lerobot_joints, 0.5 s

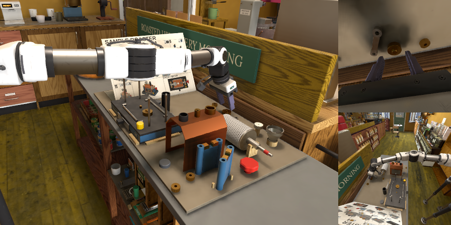R joints -1 86 -99 38 -95 62 -155, 979 257 60, 36 10 -93, -28 96 0, 50. Torso joints 662. Base. Camera 523 -588 494, 22 86 -46, 97 -24 2
{"j1.pos": -0.6, "j2.pos": 86.5, "j3.pos": -98.5, "j4.pos": 38.2, "j5.pos": -94.9, "j6.pos": 61.8, "j7.pos": -154.7, "grip.pos": 46, "t1.pos": 662.3, "forward.pos": 0.0, "left.pos": 0.0, "turn_left.pos": 0.0}

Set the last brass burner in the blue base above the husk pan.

{"j1.pos": -1.4, "j2.pos": 84.6, "j3.pos": -98.7, "j4.pos": 36.2, "j5.pos": -95.2, "j6.pos": 59.5, "j7.pos": -155.4, "grip.pos": 46, "t1.pos": 662.3, "forward.pos": 0.0, "left.pos": 0.0, "turn_left.pos": 0.0}
